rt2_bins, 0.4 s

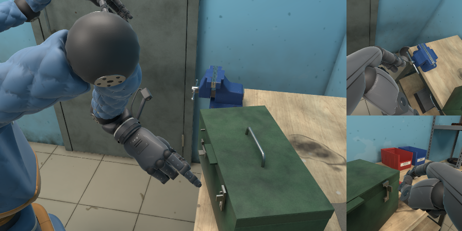R 405 -429 169, 53 -37 -77, -25 -93 27, 0, tips 36 78 94, 30 110 121, 6 40 65, -13 38 60. L 524 92 369, 13 -78 -61, -81 -44 39, 96, tips 17 13 122, 29 -106 124, 6 -107 125, -18 -107 121. Camera 124 -799 650, 47 67 -57, 82 -57 0

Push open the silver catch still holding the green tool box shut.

0 128 130 114 122 137 136 255 128 128 128 128 128 128 128 128 128 128 128 128 128 128 128 128 128 128 0 128 128 128 128 128 128 128 128 128 128 128 128
